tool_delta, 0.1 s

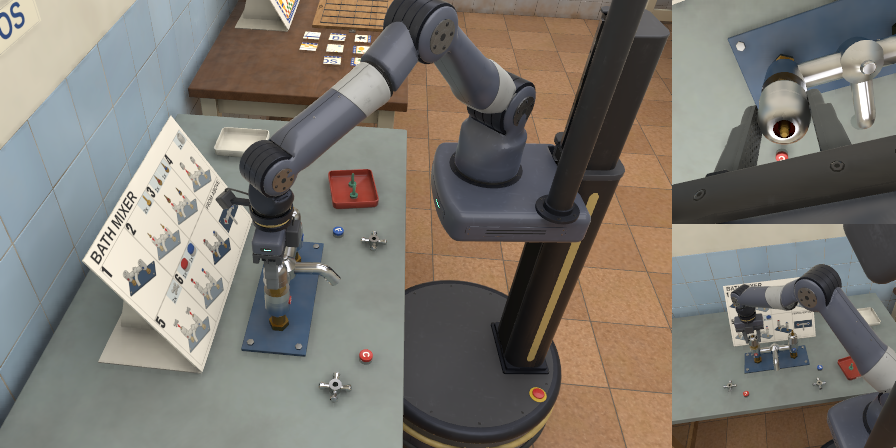R -90 761 732, 0 100 0, 10 0 100, 42. Base. Camera 1732, 1 66 75, 100 -2 0

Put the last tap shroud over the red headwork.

R499500509500500500490 B500500500
